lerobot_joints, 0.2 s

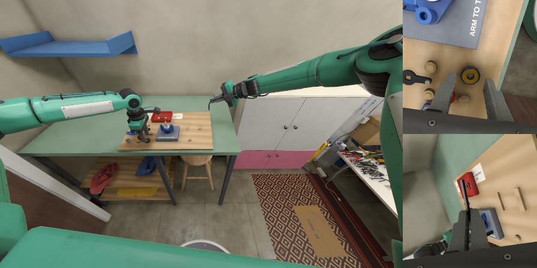R joints 117 11 -146 71 -141 -38 -14, 761 20 178, 21 84 -50, -11 -48 -87, 4. L joints 101 57 -110 102 94 -78 -40, 582 343 54, 0 0 -100, -99 -12 0, 39. Torso joints 580. Camera 138 10 534, 71 8 -70, 11 -99 0
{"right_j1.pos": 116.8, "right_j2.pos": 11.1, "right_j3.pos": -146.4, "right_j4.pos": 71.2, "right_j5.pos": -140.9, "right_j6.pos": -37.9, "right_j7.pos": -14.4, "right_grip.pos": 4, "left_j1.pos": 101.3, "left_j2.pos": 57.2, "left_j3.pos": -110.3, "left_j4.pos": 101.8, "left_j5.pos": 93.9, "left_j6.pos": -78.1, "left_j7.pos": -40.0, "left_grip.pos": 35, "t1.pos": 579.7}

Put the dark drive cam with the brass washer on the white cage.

{"right_j1.pos": 116.7, "right_j2.pos": 11.1, "right_j3.pos": -146.4, "right_j4.pos": 71.2, "right_j5.pos": -140.9, "right_j6.pos": -37.9, "right_j7.pos": -14.4, "right_grip.pos": 0, "left_j1.pos": 99.9, "left_j2.pos": 57.0, "left_j3.pos": -110.5, "left_j4.pos": 101.6, "left_j5.pos": 93.0, "left_j6.pos": -76.9, "left_j7.pos": -39.8, "left_grip.pos": 35, "t1.pos": 579.7}
